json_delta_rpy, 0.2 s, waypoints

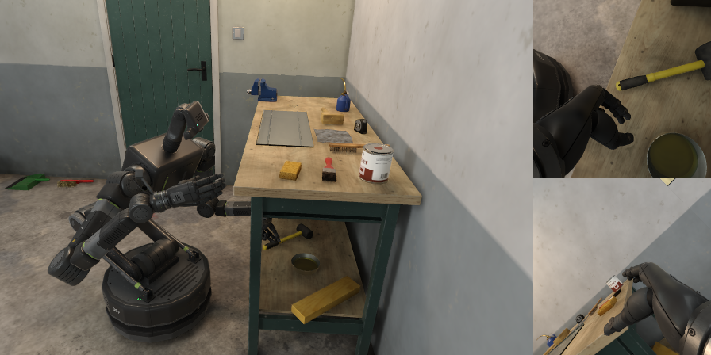R 498 -183 720, 14 99 8, 93 -16 33, 96, tips 15 -12 123, 21 106 124, 4 106 125, -13 107 122, -28 104 102. L 446 408 114, 58 11 -81, 80 -23 55, 22, tips 12 -12 125, 23 -48 125, 6 -48 124, -10 -41 61, -21 -40 55. Camera 1156 -992 1210, -44 79 -42, 87 50 3

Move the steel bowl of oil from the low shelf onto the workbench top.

{"right": {"position": {"x": 0.3, "y": 0.0, "z": -0.6}, "rotation": {"roll": 0.1, "pitch": 0.0, "yaw": 0.0}, "index": {"index_x": 0.0, "index_y": -0.1, "index_z": 0.0}, "middle": {"middle_x": 0.0, "middle_y": -0.1, "middle_z": 0.0}, "ring": {"ring_x": 0.0, "ring_y": -0.1, "ring_z": 0.0}, "little": {"little_x": 0.0, "little_y": -0.1, "little_z": 0.0}}, "left": {"position": {"x": 48.2, "y": 10.3, "z": -23.3}, "rotation": {"roll": -7.4, "pitch": 1.0, "yaw": 3.9}, "thumb": {"thumb_x": 0.1, "thumb_y": -0.4, "thumb_z": 0.0}, "index": {"index_x": 0.2, "index_y": 0.8, "index_z": 0.1}, "middle": {"middle_x": -0.3, "middle_y": -0.4, "middle_z": 0.1}, "ring": {"ring_x": -0.1, "ring_y": -0.1, "ring_z": -0.2}, "little": {"little_x": 0.3, "little_y": 0.0, "little_z": 0.0}}}
